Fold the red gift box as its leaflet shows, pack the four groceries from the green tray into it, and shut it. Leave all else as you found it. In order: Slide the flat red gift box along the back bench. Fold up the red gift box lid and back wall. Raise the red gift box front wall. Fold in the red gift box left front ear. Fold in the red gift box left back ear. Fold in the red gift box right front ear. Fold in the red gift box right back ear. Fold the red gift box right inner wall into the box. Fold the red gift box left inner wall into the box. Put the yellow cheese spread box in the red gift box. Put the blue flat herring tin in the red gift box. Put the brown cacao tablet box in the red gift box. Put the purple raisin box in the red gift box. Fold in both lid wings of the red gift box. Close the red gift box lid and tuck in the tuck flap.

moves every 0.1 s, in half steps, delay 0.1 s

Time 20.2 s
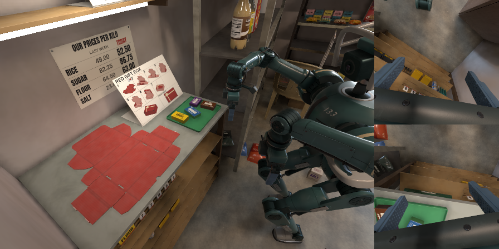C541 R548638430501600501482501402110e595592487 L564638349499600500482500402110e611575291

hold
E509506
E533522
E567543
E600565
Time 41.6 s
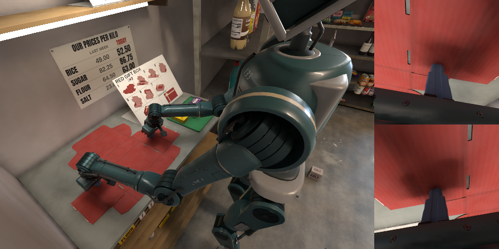C541 R443672428471594520444500417000e533622424 L395673359470593519444499417000e483623325

hold
R515518493 L517520493
R526518488 L527520487
R541518483499500496500 L541520483
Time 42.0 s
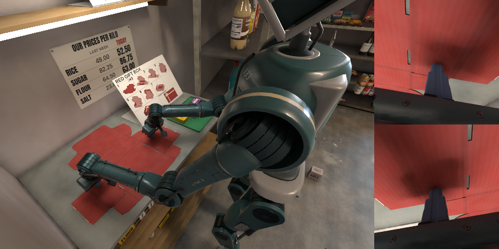C541 R444672427470593520444500417000e534623424 L396673358470593520444499417000e484624325

R550518480 L552522480
R558518478 L558522478
R560518477 L560522477
R560518477 L561522475
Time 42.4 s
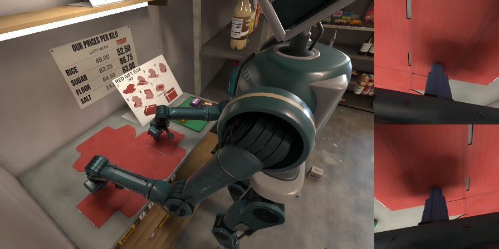C541 R451672424470593520444499417000e541629423 L403673355469593520444499417000e491630320

R558518478e546526507 L561522475
R560518477e545524518 L561522475
R560518477e544522514 L563522474
R562518477 L561522475
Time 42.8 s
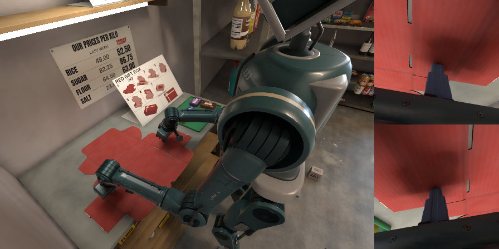C541 R462672419469593520444499417000e551634425 L414673351469593520444499417000e500635315

R558518478 L559522475
R540518486 L543522483
hold
R510518499
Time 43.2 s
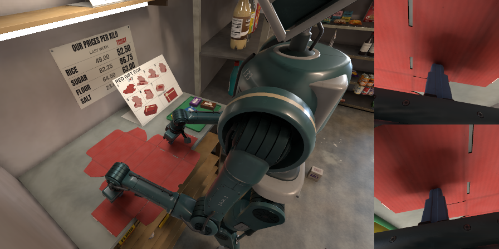C541 R471672416470593520444499417000e558638424 L423673347469593520444499417000e508638311

hold
R509512501 L511516496
R507484508491500499500 L520490496
R501452518482500503500 L532464496
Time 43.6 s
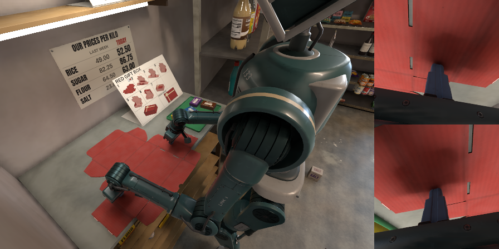C541 R472672415470594519444499417000e558638424 L424673347470593519444499417000e509639310

R487440531465500515500 L558458497
R474454539449498524500 L584478495499500498500
R470468545442498528500 L601498494499500496500e581514485
R466466546439498531500 L603502494e588512486
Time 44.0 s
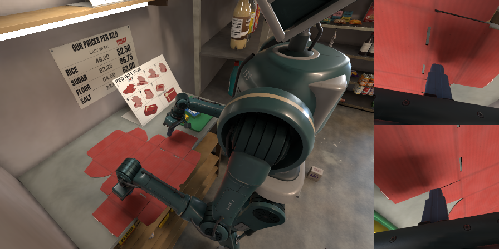C541 R469663421462592497445475420000e561638428 L435667346472594519444500417000e516640308

R469466547439500531500 L605502493499500496500e591506483
R468466545439500531500 L603502494
R467470544439500531500 L603502494
R470478539441502533500 L599504495498500499500
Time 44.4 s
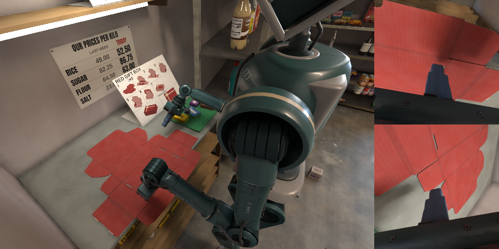C541 R462655432442568455458428445000e562638433 L459667345473595518444500417000e534642304

R470490530442504535500 L576514495
R472500523446506535500 L549526497499500498500
R481504514465506523500 L523536499
L507538502
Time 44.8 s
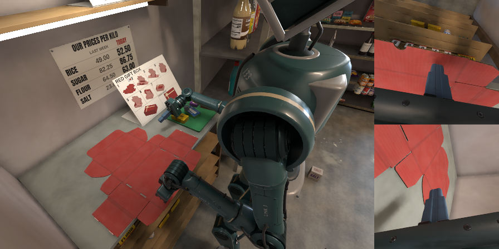C541 R456653438428530437478405479000e559637434 L473670344474595517444500417000e550639300

R500500500498500501500 L499536502
L495532504
R500502500500500500500 L491532505
R494502495 L489530505
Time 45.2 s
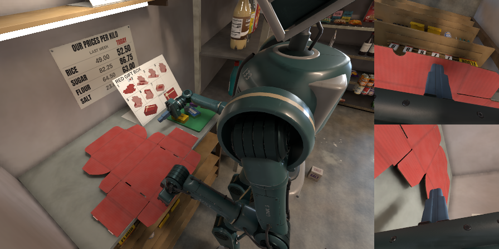C541 R455653439427528437479404482000e559637433 L473677344474595517444500417000e552638299

R476512476 L491518505
R454524453
R447524443
R448518445
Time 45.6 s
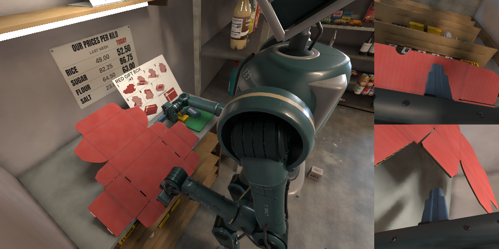C541 R449656432427528437479404482000e556636431 L472680345474595517444500417000e552639300

R451514450
R456510453
R474506470
R490502488
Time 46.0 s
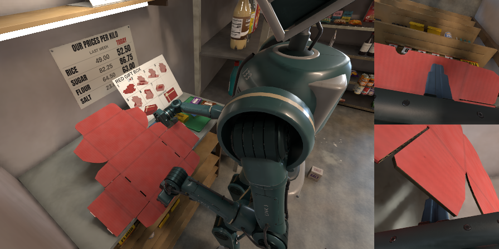C541 R440659422427527437479404482000e548632427 L472680345474595517444500417000e552639300

hold
hold
L504482501
L507462502
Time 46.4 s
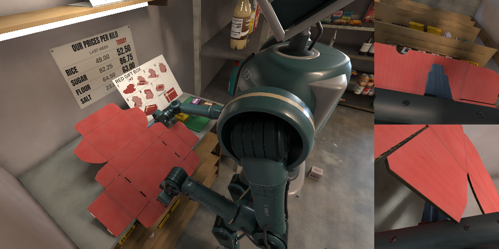C541 R439659422427528437479404482000e547632427 L472680345474595517444500417000e552639300

L504450505
L495446512
L477442528
L459440544503500503500
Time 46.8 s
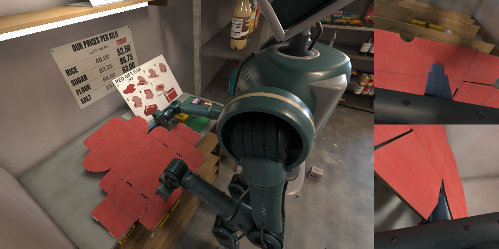C541 R439659422427528437479404482000e547632427 L472670347474595517444500417000e550639301

L444454561510500514500
L440476569515500522500
L443498566516500526500
L452516555515500523500
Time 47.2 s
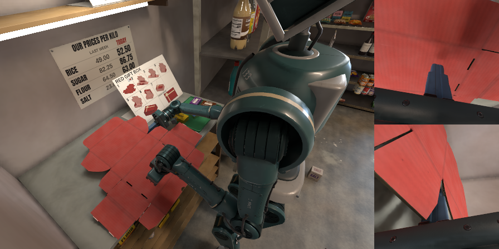C541 R439659422427528437479404482000e547632427 L460662360464590524444500417000e539642309

L466534533510500514500
L482542516504500507500
L492542507
R502500499500498500500 L499540502
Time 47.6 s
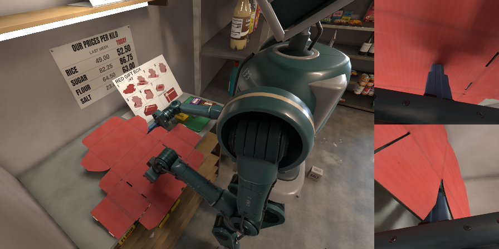C541 R439659422427528437479404482000e547632427 L454668366456585529444500417000e539643311

R506502494502494499500 L509544495e522498497
R513500488501490498500 L517554488499500498500
R518500484501490498500 L521550487503500503500
R518496484502490499500 L521544487507500508500
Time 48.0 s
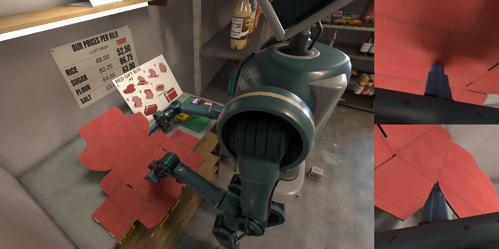C541 R442660420431530434478405480000e548632427 L453672366452582532444499417000e542642311

R516496483502488499500 L517536488506500505500
R517502480501488497500
R510504484
R507504488499496498500
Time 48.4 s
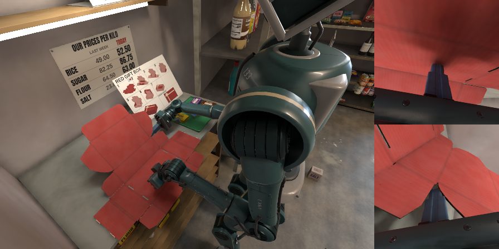C541 R445659418435531430480405477000e549633428 L454672366445575536444500417000e548641307

hold
hold
R516498483496498501500 L512536492502500501500
R533490471493498504500 L510536493510500514500
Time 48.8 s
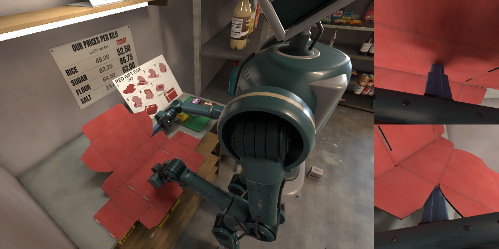C541 R446659417436531430479405477000e549633428 L454672366445575536444500417000e548641307

R543488464490492507500e545524490 L510534493514500519500
R545486463490486509500e538518501 L508536493512500517500
R545492463495480504500 L505536494507500508500
R547498463501480498500
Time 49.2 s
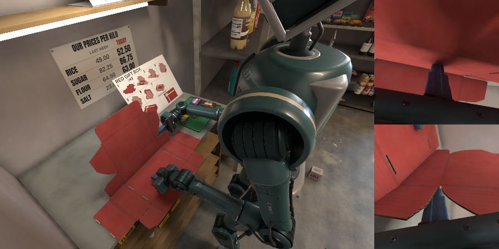C541 R453656412438523425486403482000e557637426 L455672365433559545444500417000e556638302

R544508468511490488500e539514503
R543518470522500483500e553518509
R541528471530506476500e552516507
R538534474532506474500
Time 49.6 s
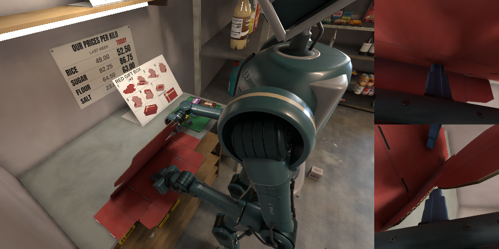C541 R463657404445536425480407471000e564640426 L455672365431556546444500417000e557638301

R523524485522504483500
R509512495506500494500
R490500507487496506500
R474486518472492517500
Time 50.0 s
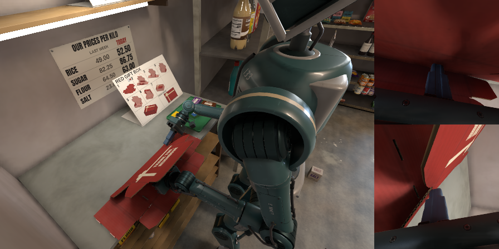C541 R467660402446549432471413460000e570641426 L455672365431556546444500417000e556638301

R460480527469492520500
R457484530474494518500
R453492531483504514500
R453502531490514507500
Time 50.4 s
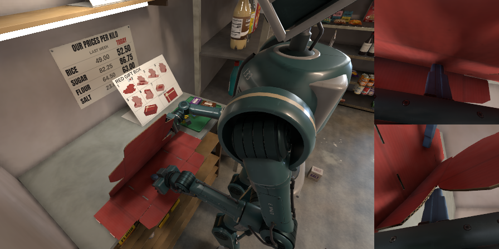C541 R459656407445526421486403479000e562639429 L455672366431556546444500417000e557638301

R453512531501518498500
R456520528512516490500
R470516518512512490500
hold
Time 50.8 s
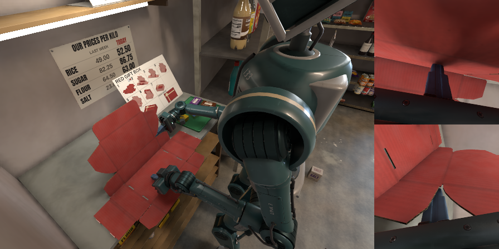C541 R451658413437528428482404479000e557636430 L455672365431556546444500417000e557638301

R496502501
R498502501500500500500
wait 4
R496504501
R496506499
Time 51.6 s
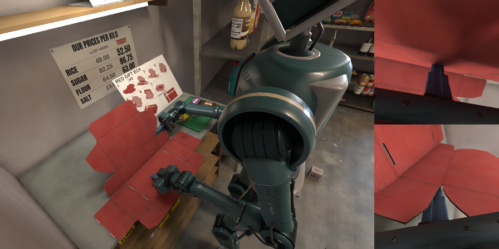C541 R450658413436529429481404478000e556636430 L455672365431556546444500417000e557638301

hold
hold
hold
R524486539 L516508470491502484500
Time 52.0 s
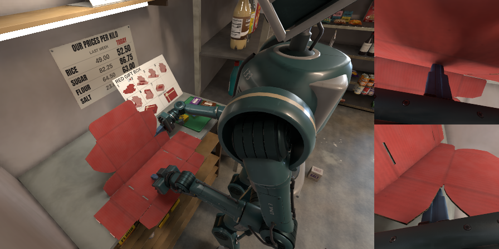C541 R450659413436529429481404478000e556636430 L455672365431556546444500417000e557638301

R553470578 L529484443490504476500
R568464592504500499500 L541476423489508466500
R567464576510498499500 L555478412490514459500
R564474533526496496500 L563490405490516455500
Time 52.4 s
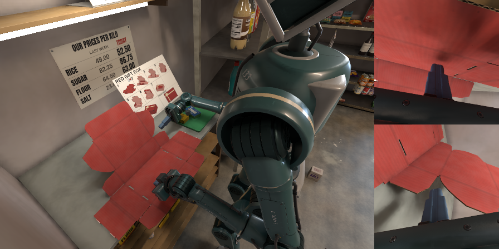C541 R460653428436531430480405476000e563638436 L461668354444570545441506419000e556635291

R560486490545494490500 L562492403490516453500
R555498454559492486500 L561498412491514459500e484444419
R541504437560492484500e524504495 L555512427494512468500
R516514424554496479500 L544534451497508482500
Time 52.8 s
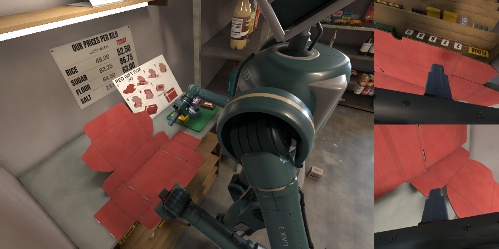C541 R472651424442558442475420445000e574639441 L474667335472585545437519425000e551624270

R492520413547500475500 L529552472
R467530406539504471500 L505562494503500503500
R449536403532506469500 L486558509507498510500
R441540397530508468500 L486538509
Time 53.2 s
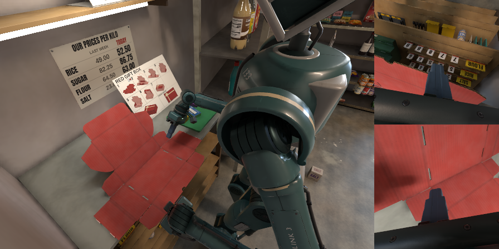C541 R469656406455582465462447424000e566639435 L478678330476585546436522426000e555619267

R445538398530508470500 L493514504501500504500
R453540410525506473500e405452443
R462544432519506480500e427454460
R476552463509504489500e461472474
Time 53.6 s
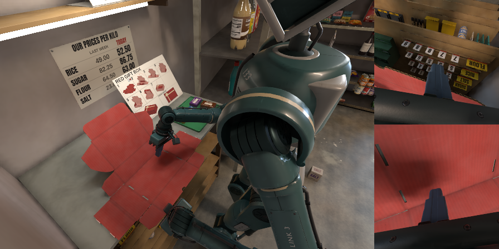C541 R459663388471594483451470418000e544630421 L476681331473584547435521427000e555621269

R490552480
R503550497500500500500
R511542503
R512530505
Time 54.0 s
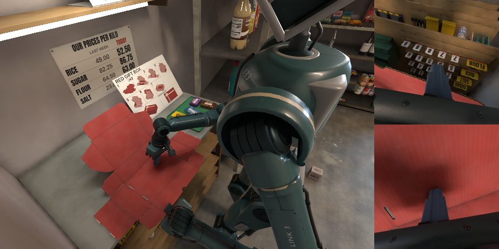C541 R456672382475596488448476418000e539627417 L476681331473584547435521426000e555621269

hold
R512530505
hold
L498498501501500502500
L489482505507500508500
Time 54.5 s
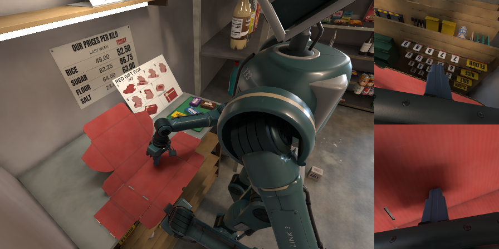C541 R456672382473595488449475418000e540628417 L477681331473584547435521426000e555621269

L482462510511500515500
L481448512507500510500
L477438515500500500500
R512530505 L469438522492500488500
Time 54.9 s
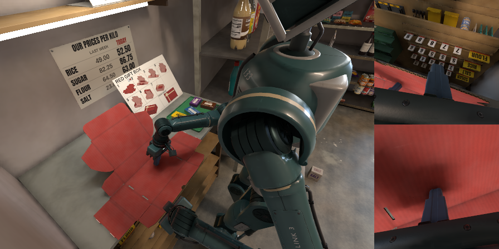C541 R456672382472595488449475418000e540628417 L475675332468580551434520427000e557620267

L463440528488500481500e410530507
L455450531487500479500e390534515
L448458535485500479500
L442474537488500483500
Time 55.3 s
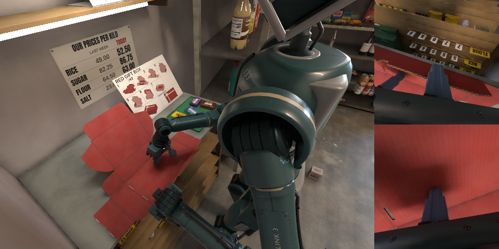C541 R456672382473595488449475418000e540628417 L468663337478587545437522426000e541624268

L435488541492500488500
L436510543
L441524539498500499500
L461522524
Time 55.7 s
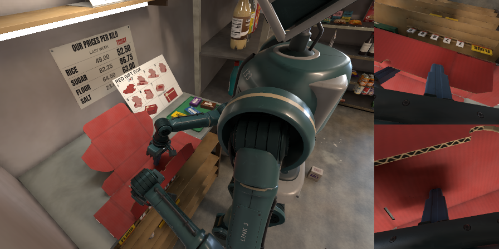C541 R456672382473595488449475418000e540628417 L457661345486591539439523425000e520629275

L484506509
L512490490
L531478478
L545482469
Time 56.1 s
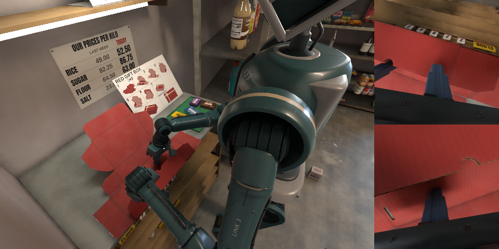C541 R456672383473595488449475418000e540628417 L454662347486591539438523425000e516629278

L550492466
L550506466e562486470
L547512469e562488477
L530512480
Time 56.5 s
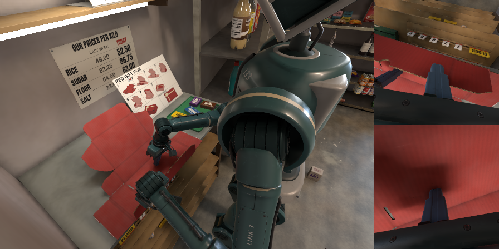C541 R456672383473595488449475418000e540628417 L464660340486591539439522424000e527626270

hold
hold
hold
hold
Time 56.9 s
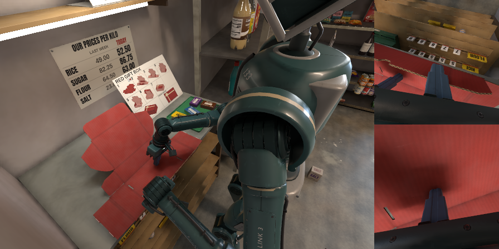C541 R456672383473595488449475418000e540628417 L468662337486591539438523424000e532625269

hold
R527486498511478495540
R544444493522452495500
R556414485530430501500
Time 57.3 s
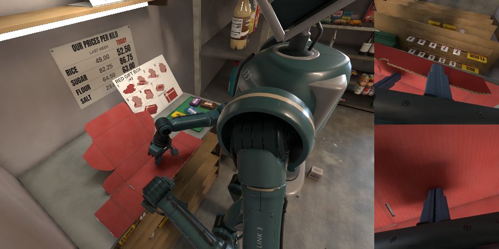C541 R460670382476596490457480412006e541628418 L467662337486591538439523424000e532625269

R570412483535416506500
R581426477538406507500e493492546
R580444473542404508500e489486545
R574474467545406509500e485484534
